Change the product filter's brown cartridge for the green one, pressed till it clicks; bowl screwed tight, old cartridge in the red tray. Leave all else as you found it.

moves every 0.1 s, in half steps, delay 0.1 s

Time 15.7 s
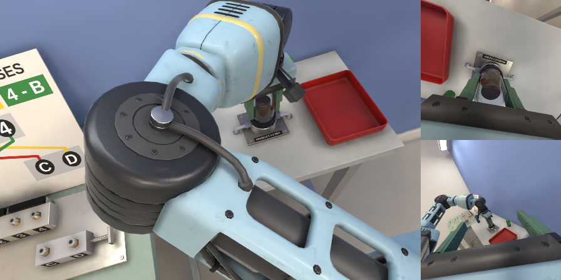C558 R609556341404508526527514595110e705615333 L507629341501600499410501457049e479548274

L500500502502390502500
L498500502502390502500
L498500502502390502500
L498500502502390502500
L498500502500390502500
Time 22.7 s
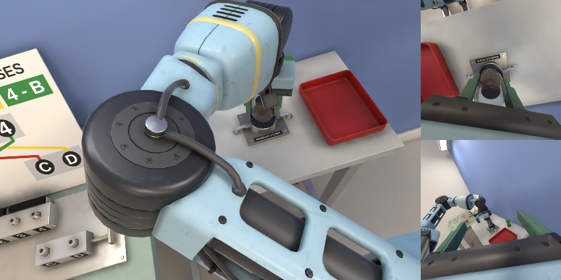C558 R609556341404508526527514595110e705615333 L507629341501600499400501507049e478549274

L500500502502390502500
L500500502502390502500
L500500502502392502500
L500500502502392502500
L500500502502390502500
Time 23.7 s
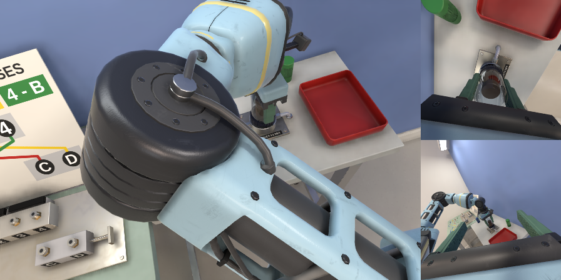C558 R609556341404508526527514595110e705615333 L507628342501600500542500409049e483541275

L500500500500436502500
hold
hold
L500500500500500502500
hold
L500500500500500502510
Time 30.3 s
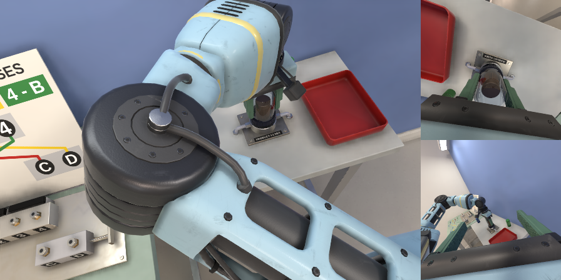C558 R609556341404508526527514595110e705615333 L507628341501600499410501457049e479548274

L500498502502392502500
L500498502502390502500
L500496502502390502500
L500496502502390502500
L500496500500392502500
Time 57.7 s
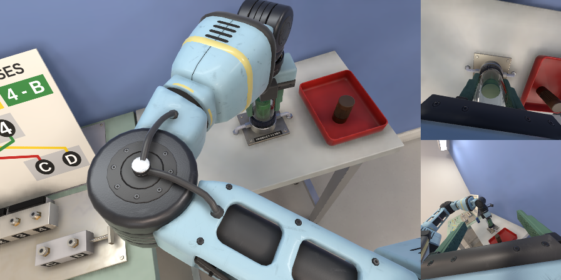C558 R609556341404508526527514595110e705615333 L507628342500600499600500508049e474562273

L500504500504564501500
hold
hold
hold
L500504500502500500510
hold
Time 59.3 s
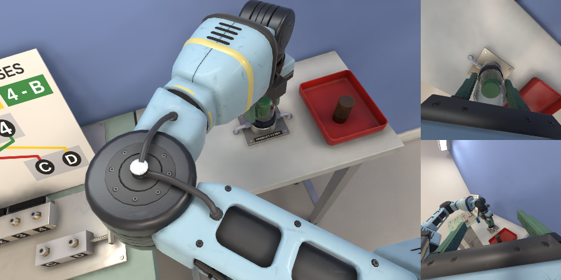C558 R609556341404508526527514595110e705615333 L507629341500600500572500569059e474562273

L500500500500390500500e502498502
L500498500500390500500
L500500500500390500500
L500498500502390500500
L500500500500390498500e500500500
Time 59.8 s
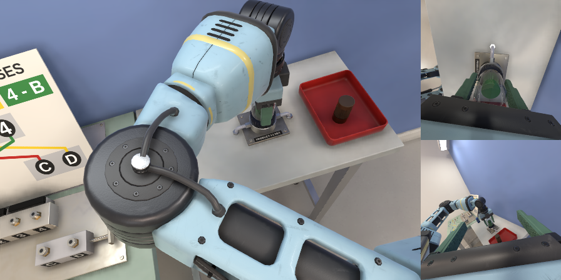C558 R609556341404508526527514595110e705615333 L507628342500600500478500598059e474560273

L500500500500392498500
L500502500500392500500
L500498500500392500500
L500498498500390500500e500494498
L500500500502390500500
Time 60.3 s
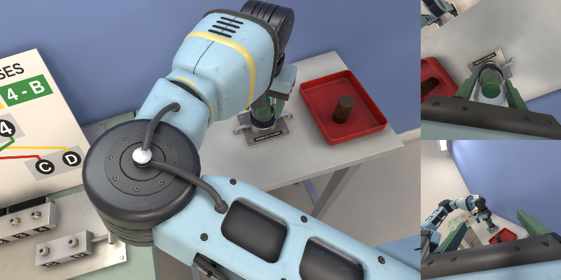C558 R609556341404508526527514595110e705615333 L507628341500600500405500531059e475558273

L500502500500390498500
L500500500500392498500e502494500
L500498500500392500500
L500500500500390500500
L500500500502390500500e502494500
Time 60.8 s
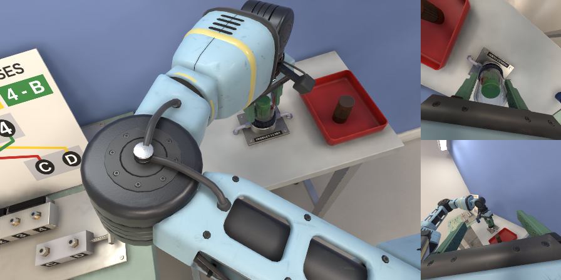C558 R609556341404508526527514595110e705615333 L507628341500600500425500434059e475556273

L500500500500392500500
L500500500500392498500
L500498500502390498500e502492498
L500500498500390500500
L500500500500392500500
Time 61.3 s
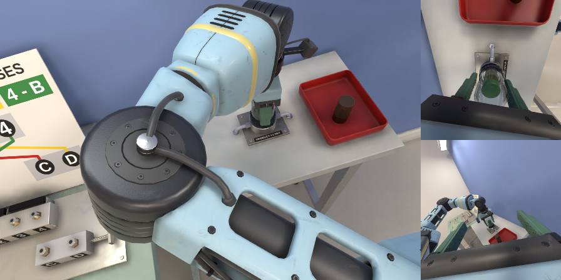C558 R609556341404508526527514595110e705615333 L507628341500600500519500402059e476554273

L500498502502416500500e502494500
L500500500500458500500
hold
hold
L500500500500502500477
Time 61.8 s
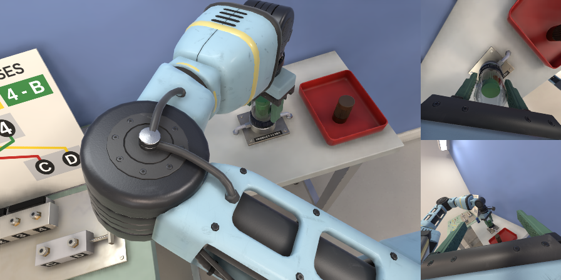C558 R609556341404508526527514595110e705615333 L507628341500600500571500429059e477552274

hold
hold
hold
L500500500500524500500
L500500500500568500500
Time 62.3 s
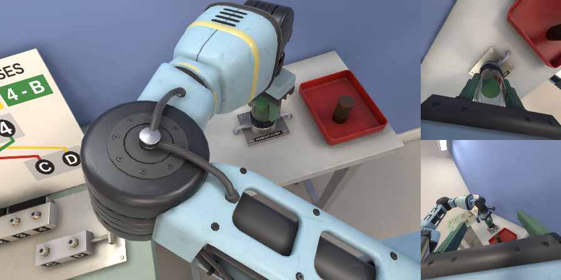C558 R609556341404508526527514595110e705615333 L507628341500600500570500429049e477552274

L500500500500600500500
L500500500500608500500e494512497
L500500500500608500500
L500500500500610500500
L500500500500610500500e496512499
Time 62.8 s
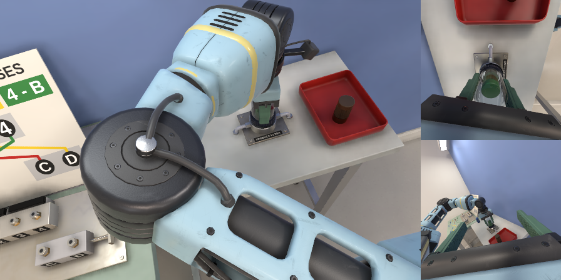C558 R609556341404508526527514595110e705615333 L507628341500600500493500400049e476555273

L500500500500610502500
L500500500500610502500
L500500500500610502500
L500500500500610502500e496512499
L500500500500610502500
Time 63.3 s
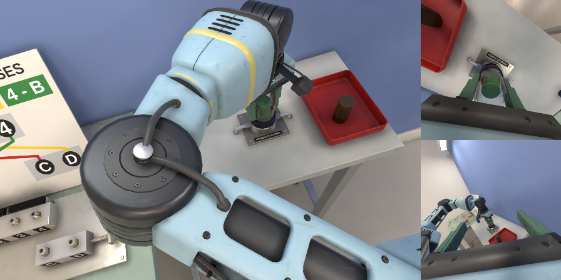C558 R609556341404508526527514595110e705615333 L507628341501600500410501456049e475557273

L500500500500610502500
L500500500500608502500
L498500500500608502500e498508500
L498500500502610502500
L498500500502610502500
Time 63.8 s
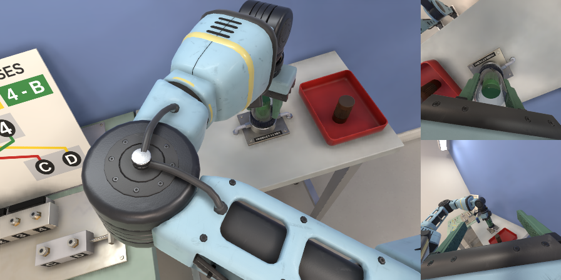C558 R609556341404508526527514595110e705615333 L507628341501600500416501554049e474559273

L500500500502610502500e498508500
L500500500502610502500
L498500500502610502500
L498500500502610502500
L498500500502610502500e496510497
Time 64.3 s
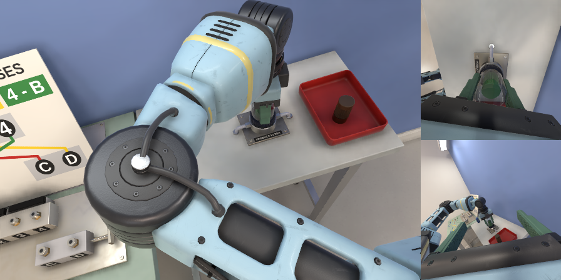C558 R609556341404508526527514595110e705615333 L507629341501600499504501600049e474561273

L500500500502610502500
L500500500502610500500
L500500500502610500500
L500500500502610500500e497506495
L500500500502608500500
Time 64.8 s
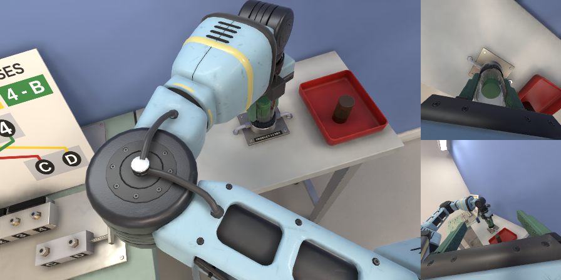C558 R609556341404508526527514595110e705615333 L507629341500600499588500547049e474562273

L500500500502608500500e496512497
L500500500502586500500
L500500500502542500500
hold
hold
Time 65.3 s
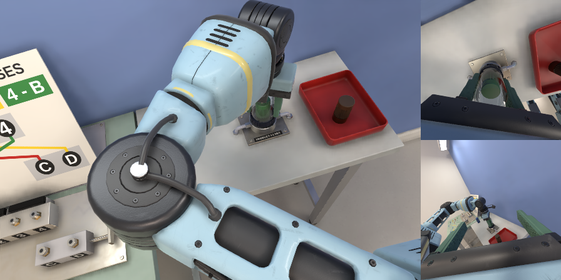C558 R609556341404508526527514595110e705615333 L507629341500600499595500470049e473564273

L500500500502500500510
hold
hold
hold
L500498500500492500500
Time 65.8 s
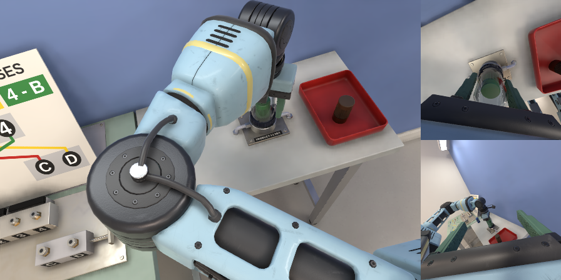C558 R609556341404508526527514595110e705615333 L507629341500600500595500469059e473564273

L500498500500454500500
L500500500500412500500
L500502500500394498500
L500500502500392498500e500500500
L500500500500390500500
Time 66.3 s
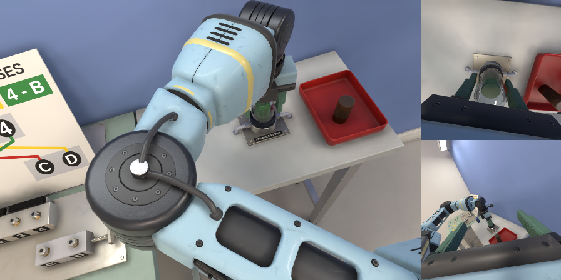C558 R609556341404508526527514595110e705615333 L507629341500600500597500523059e474562273

L500500500500390500500
L500500500502392500500e500494498
L500500500500390500500
L500500500500390500500
L500500500500390500500e500500500
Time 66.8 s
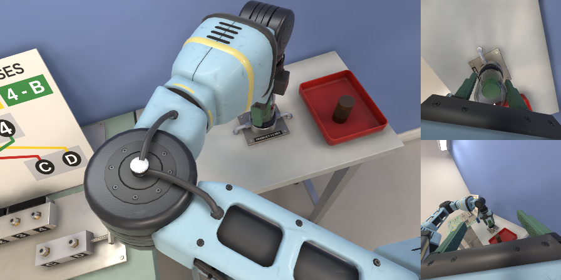C558 R609556341404508526527514595110e705615333 L507629341500600500529500596059e474561273

L500500500500392498500
L498500500500392498500
L500498500500390500500
L502500500500390500500e502498502
L502500500500392500500
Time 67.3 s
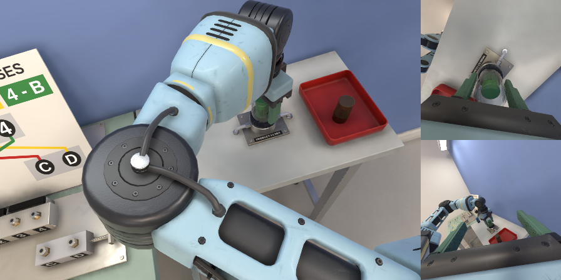C558 R609556341404508526527514595110e705615333 L507629341500600500433500574059e474559273

L500502498500390500500
L500500500502390500500
L500500500500392500500
L500500500500392498500e500494498
L500500500502392498500
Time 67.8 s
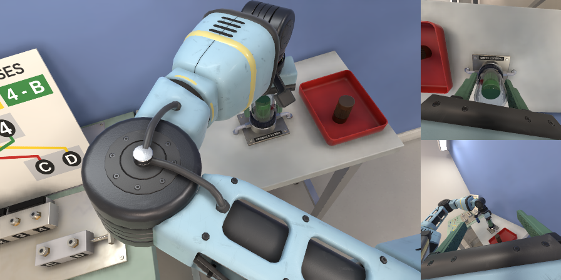C558 R609556341404508526527514595110e705615333 L507629341500600500402500480059e475557273

L498500500500390500500e502494500
L500500500500390500500
L500500500500390500500
L500500500500392498500e502494500
L500498500502390498500
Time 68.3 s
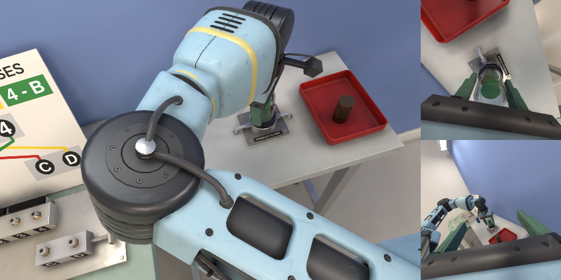C558 R609556341404508526527514595110e705615333 L507629341500600500467500406059e476555273

L500500500502390500500e502494500
L500500500500392500500
L500500500500398500500
L500500500500436500500
L500500500500478500500
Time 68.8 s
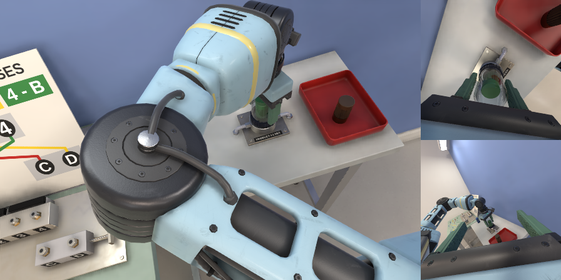C558 R609556341404508526527514595110e705615333 L507629341500600500563500422059e477553274

hold
L500500500500500500477
hold
hold
hold
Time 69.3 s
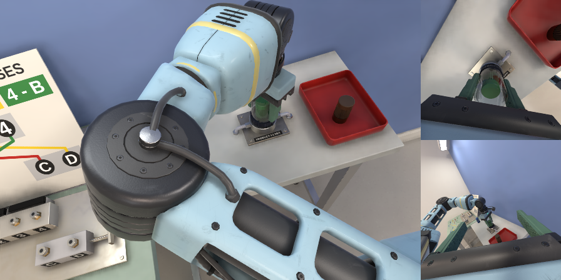C558 R609556341404508526527514595110e705615333 L507629341500600500570500429050e477552274

L500500500500508500500
L500500500500548500500
L500500500500588500500e494512497
L500500500500606500500
L500500500500608500500
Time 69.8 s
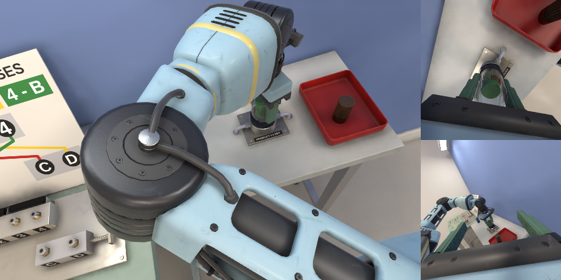C558 R609556341404508526527514595110e705615333 L507629341500600500542500409049e476553273

L500500500500608500500e496512499
L500500500500610502500
L500500500500610502500
L500500500500610502500e496512499
L500500500500610502500
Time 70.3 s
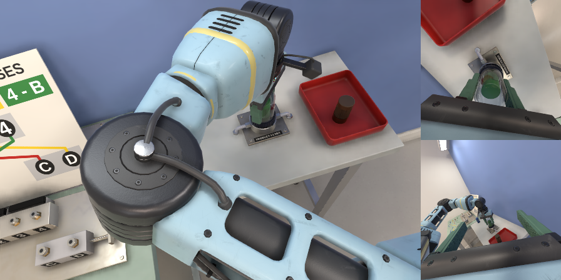C558 R609556341404508526527514595110e705615333 L507629341501600500443500418049e475556273

L500500500500610502500
L500500500500608502500
L500500500500608502500e498506500
L498500500500610502500
L498500500502610502500
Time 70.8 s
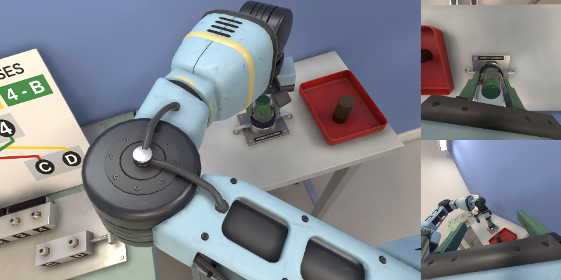C558 R609556341404508526527514595110e705615333 L507629341501600500400501506049e475558273

L498500500502610502500e498508500
L498500500502610502500
L498500500502610502500
L498500500502610502500e496510497
L498500500502610502500
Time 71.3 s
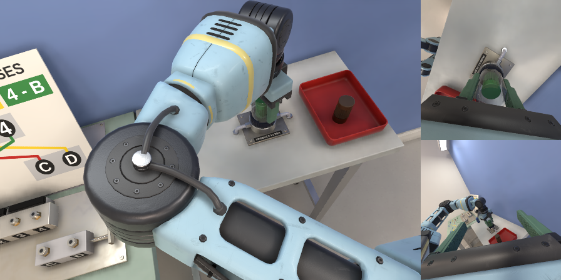C558 R609556341404508526527514595110e705615333 L507629341501600499455501589049e474560273

L498500500502610502500
L498500500502610502500
L498500500502608502500e496510497
L498500500502608500500
L498500500502610500500
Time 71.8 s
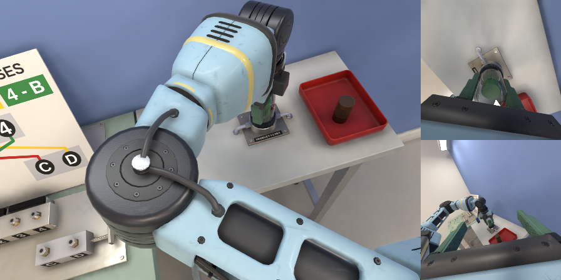C558 R609556341404508526527514595110e705615333 L507629341500600499553501585049e474562273

L500500502502610500500
L500500502502610500500e498510500
L500500502502610500500
L500500500502602500500
L500500500502564500500
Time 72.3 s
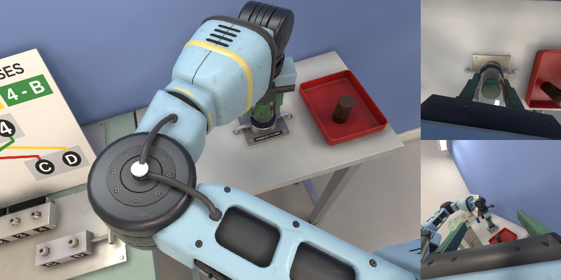C558 R609556341404508526527514595110e705615333 L507629341500600499600500497049e473564273

hold
hold
hold
L500500500502500500510
hold
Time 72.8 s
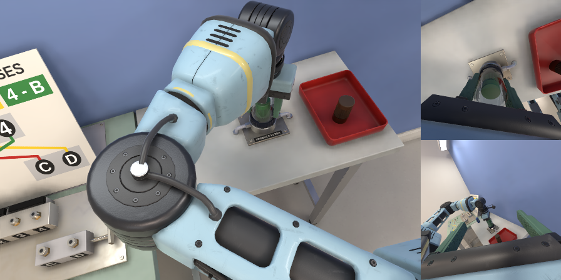C558 R609556341404508526527514595110e705615333 L507629341500600499595500469049e473563273

hold
hold
L500500502500476500500
L500500502500434500500
L500500500500406500500e500500500
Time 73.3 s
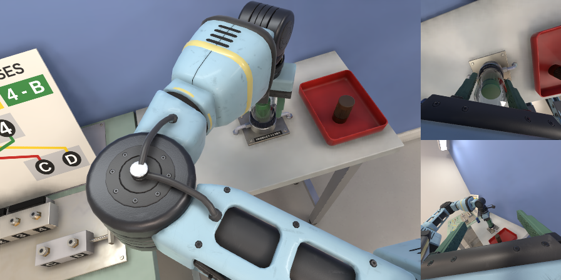C558 R609556341404508526527514595110e705615333 L507629341500600500598500483059e473563273

L500500500500398498500
L500500500500396498500
L500498500500394500500
L500500500500396500500e500500500
L500500500502396500500
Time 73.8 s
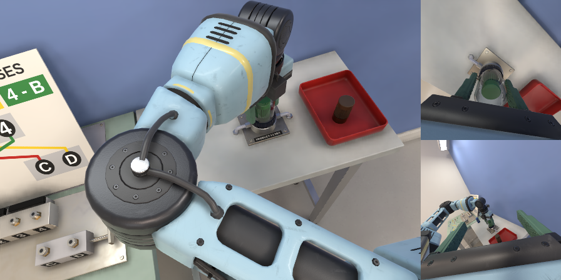C558 R609556341404508526527514595110e705615333 L507629341500600500570500572059e474562273

L500502500500396500500
L500500500500396500500
L500500500500396500500e500498500
L500498500500396500500
L500500500500394498500
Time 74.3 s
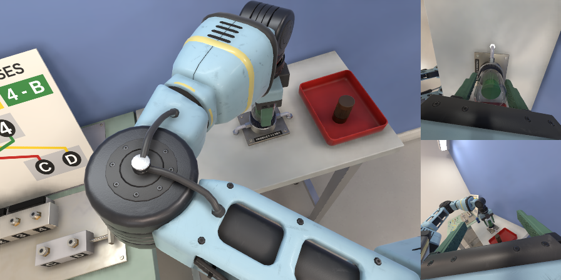C558 R609556341404508526527514595110e705615333 L507629341500600500479500598059e474561273

L500500500502394500500
L500500498500396500500e500496498
L500500500500396498500
L500500500500420498500
L500500500500462500500
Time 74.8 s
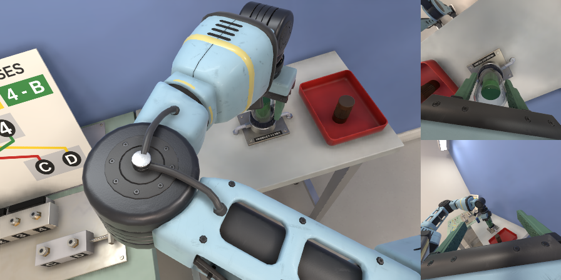C558 R609556341404508526527514595110e705615333 L507629341500600500407500538059e474559273

hold
hold
L500500500500500500477
hold
hold
hold
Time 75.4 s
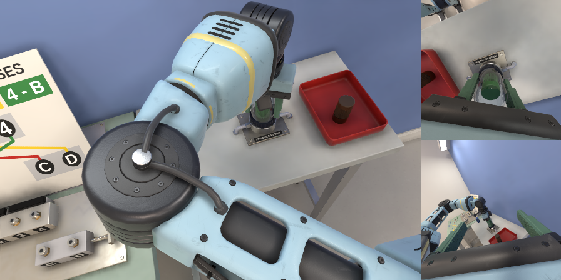C558 R609556341404508526527514595110e705615333 L507629341500600500404500528050e474559273

L500500500500524500500
L500500500500566500500e498506500
L500500500500594502500
L500500500500604502500
L500500500500604502500e498508500
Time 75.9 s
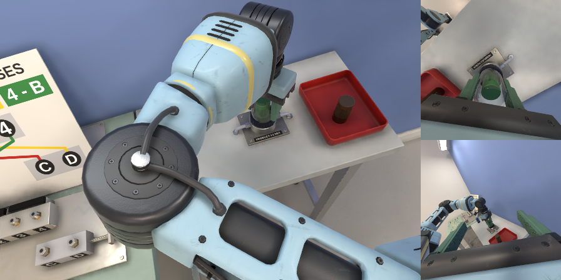C558 R609556341404508526527514595110e705615333 L507629341500600500424500565049e474559273

L500500500500604502500
L500500500500604502500
L500500500500606502500e498508500
L500500500500604502500
L500500500500604502500
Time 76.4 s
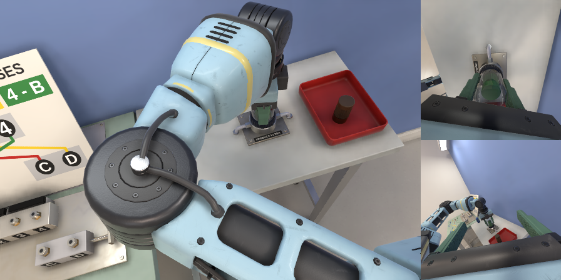C558 R609556341404508526527514595110e705615333 L507629341501600500513500599049e474561273

L500500500500604502500
L500500500502604502500e498508500
L500500500502604502500
L500500500502606502500
L500500500502594502500
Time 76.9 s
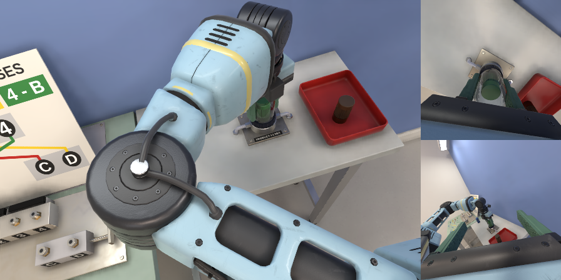C558 R609556341404508526527514595110e705615333 L507629341501600499590499544049e474563273

L500500500502572502500e497506495
L500500500502548502500
L498500498502524502500
hold
hold
